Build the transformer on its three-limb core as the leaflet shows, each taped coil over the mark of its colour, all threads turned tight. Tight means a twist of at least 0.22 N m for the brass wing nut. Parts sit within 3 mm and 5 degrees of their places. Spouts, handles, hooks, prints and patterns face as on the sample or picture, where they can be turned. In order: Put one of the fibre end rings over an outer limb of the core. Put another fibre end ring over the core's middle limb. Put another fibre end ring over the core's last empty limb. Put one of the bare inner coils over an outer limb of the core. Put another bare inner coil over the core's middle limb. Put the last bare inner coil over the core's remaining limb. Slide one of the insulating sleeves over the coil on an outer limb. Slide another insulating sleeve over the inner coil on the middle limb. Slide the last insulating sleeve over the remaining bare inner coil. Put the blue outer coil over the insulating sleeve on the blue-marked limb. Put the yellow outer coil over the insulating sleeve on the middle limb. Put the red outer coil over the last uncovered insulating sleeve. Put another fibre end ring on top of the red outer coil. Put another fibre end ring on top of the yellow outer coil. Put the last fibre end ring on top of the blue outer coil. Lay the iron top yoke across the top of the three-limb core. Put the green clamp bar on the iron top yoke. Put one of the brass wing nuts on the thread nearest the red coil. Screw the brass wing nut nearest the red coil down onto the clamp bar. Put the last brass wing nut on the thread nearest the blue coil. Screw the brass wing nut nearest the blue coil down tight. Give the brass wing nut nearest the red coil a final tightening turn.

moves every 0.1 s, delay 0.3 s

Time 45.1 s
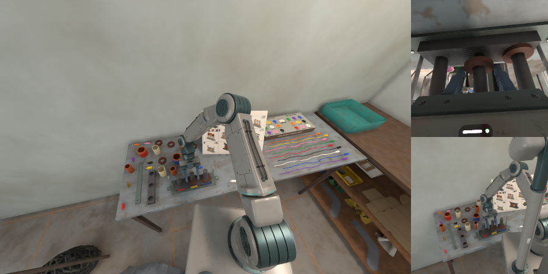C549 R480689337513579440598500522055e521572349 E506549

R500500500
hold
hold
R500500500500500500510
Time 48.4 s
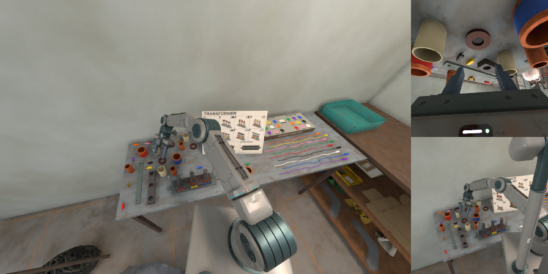C549 R425685377468579449585500447059e499599350 E506549

R500500500500505500500
R500502500500509500500
R500505501500512500500
R500512501500515500500
R500519501501516500500
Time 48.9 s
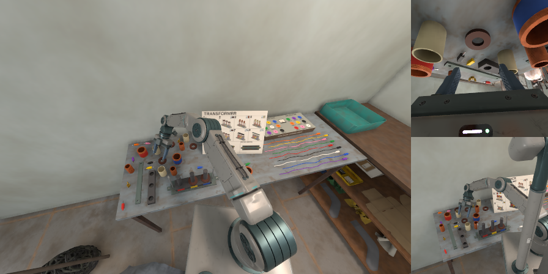C549 R424685377466579450583500444074e500598351 E506549

R500527500500512500500
R500531500
R500528500
R499520500
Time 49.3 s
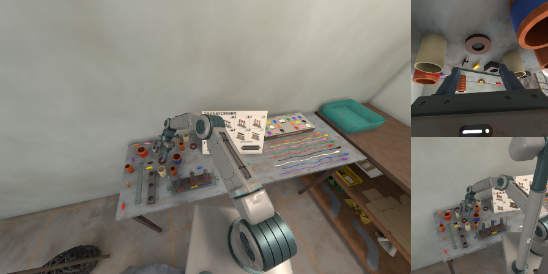C549 R424689377457580457571500429074e503595352 E506549

R500509500
hold
hold
hold
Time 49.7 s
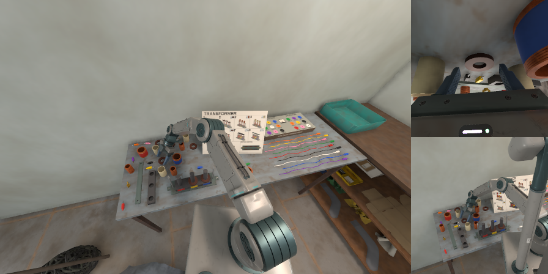C549 R424700377455580459567499426074e503602352 E506549

hold
R500500500500500500476
hold
hold
hold
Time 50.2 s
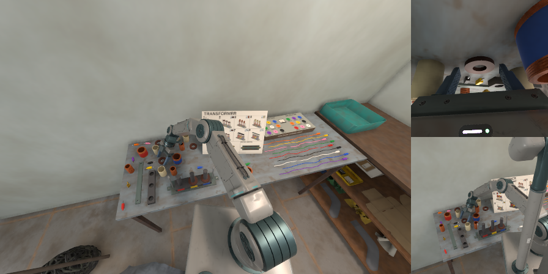C549 R424701377455580459567500426074e503602353 E506549

R501499499
R501493499500500500493
R501484500501500500504
R502470498501498500500
R505460493500496500500
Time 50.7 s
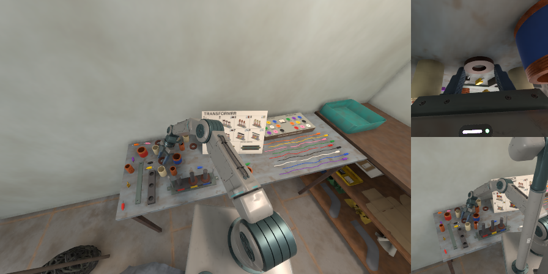C549 R424701377456580459567500426055e503602352 E506549

R514457483499490500500e514463495
R523460472499485500500e519462495
R529465466500481500500
R530468464500480500500
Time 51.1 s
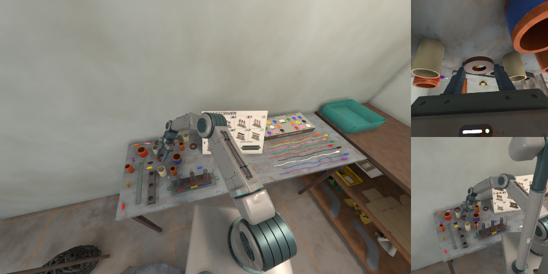C549 R426688376457580458570500428055e505593352 E506549

R530470464499479500500
R531471464499479499500
R531471464499480499500
R531471464499480500500
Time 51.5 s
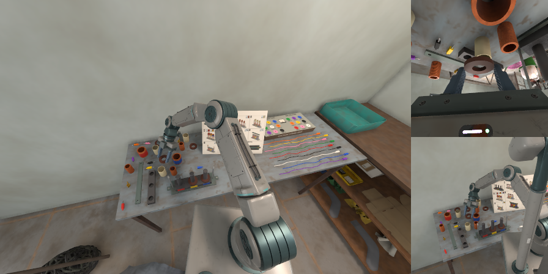C549 R436674362468580449585501448055e511578349 E506549

R531474465499479500500
R531480466500479500500
R529491467500481499500
R526501470499483499500
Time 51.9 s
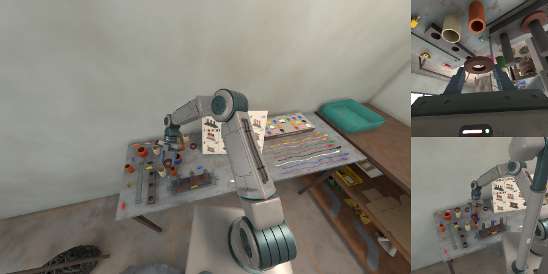C549 R449663348484579442596500473055e517565344 E506549

R520507478499487499500
R513507487500491500500
R506504493
hold
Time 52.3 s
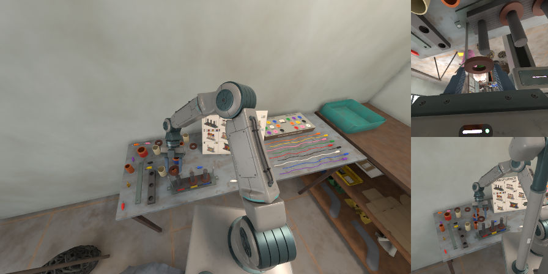C549 R460660335499579439600500499055e519557339 E506549

hold
hold
R500507501
R500514501e499511508
R500517501
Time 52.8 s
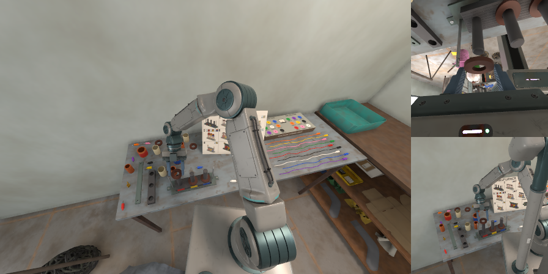C549 R462661333502579439600500504055e519556338 E506549

R500515501
R500512500500500500500
R500512500
R500515500
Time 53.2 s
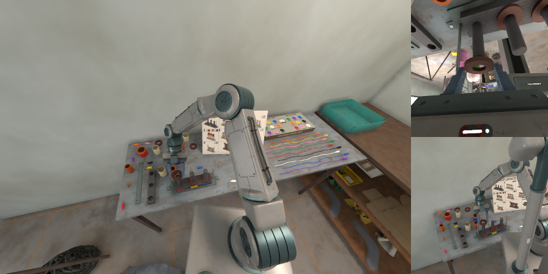C549 R462666333502579439600500504055e519559340 E506549

R500521500
R500529500
R500536500
R500538500
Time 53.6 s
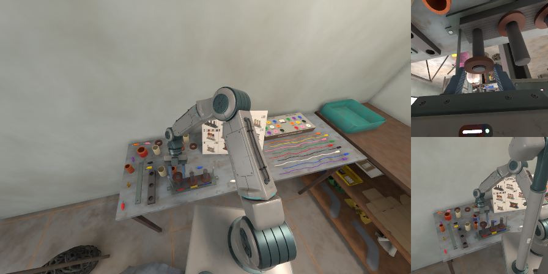C549 R462672333503579439600500504054e518563343 E506549

R500535500
R500527500
R500518500
R500509501
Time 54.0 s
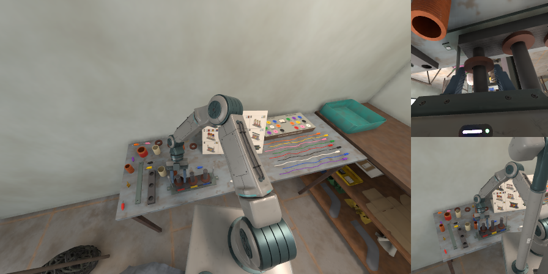C549 R462686333503579439600500504054e514571347 E506549

hold
hold
R500500500
hold
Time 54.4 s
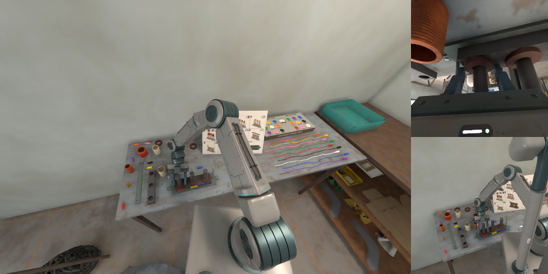C549 R462692333502579439600500504054e512577349 E506549

hold
hold
R500500500500500500510
R500500500500500500505
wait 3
R500495504
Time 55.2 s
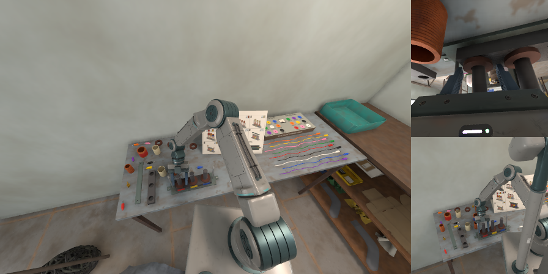C549 R462692333503579439600500504060e512577349 E506549

R500489508
R500476513
R500463514
R500451510
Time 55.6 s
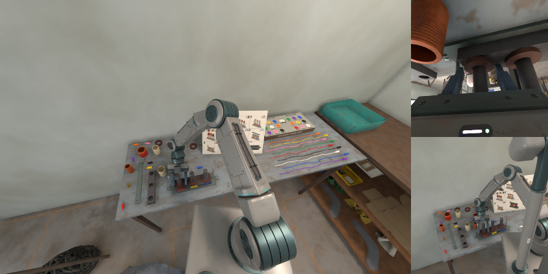C549 R462692333503579439600500504059e512577349 E506549

R500444504
R499445502502497500500
R497451504505494500500
R495472507509490501500
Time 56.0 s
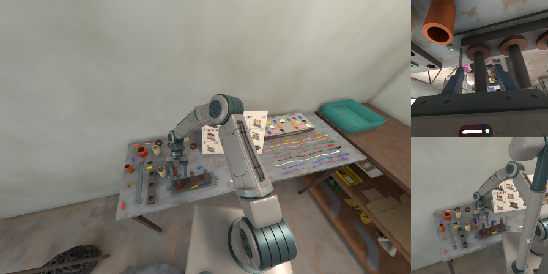C549 R462679338502579439600500504059e515569346 E506549

R493494510512487502500
R492511512513485502500
R491517513513485503500e487503498
R491520513514485504500
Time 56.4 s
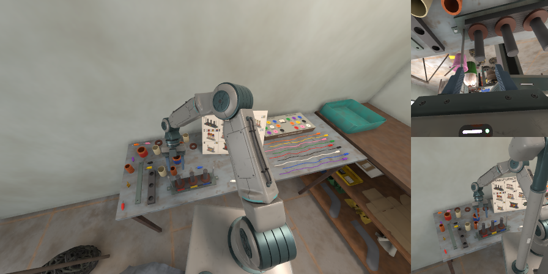C549 R461660340506583445599500511059e517556338 E506549

R492520514514485505500
R491520513513485505500
R490520513513485506500
R490520513513485507500
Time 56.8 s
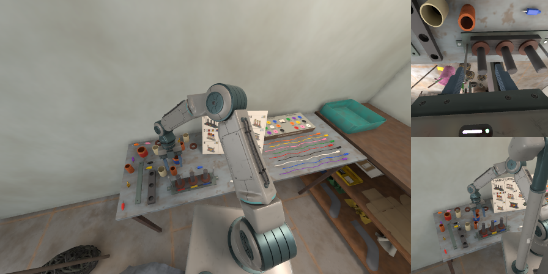C549 R457666345512592463595500531059e512556336 E506549

R490518513512485508500
R490517511511486507500
R490516511510487507500
R492513508508490506500
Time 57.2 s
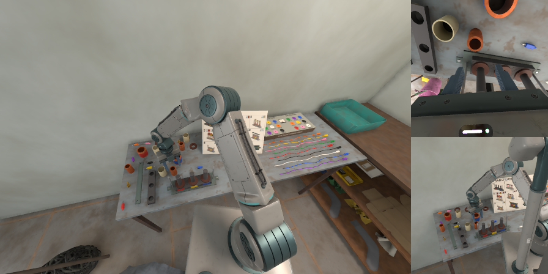C549 R454674351510598483586500551059e507557334 E506549

R495509506506493505500
R497504503
R499501501501499501500
hold
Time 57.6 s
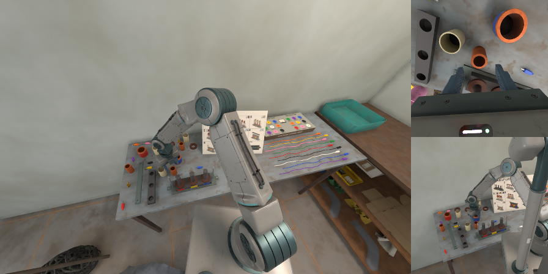C549 R450680355503600497576500565059e505558334 E506549

hold
hold
R500505500
R500512500
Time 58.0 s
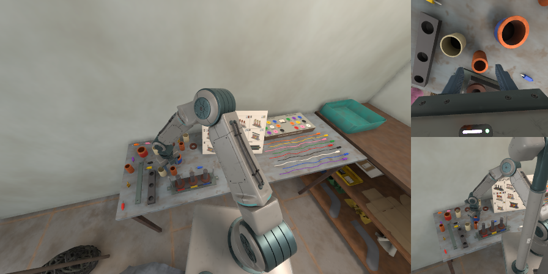C549 R449682356500600500574500567059e504558334 E506549

R501520500
R501524500
R501522499
R500516499
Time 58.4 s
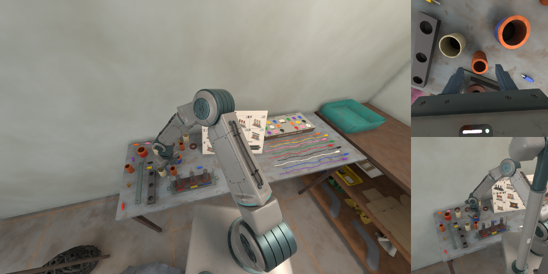C549 R449684356500600500574500567059e503559334 E506549

R500508500
R500503500
hold
hold
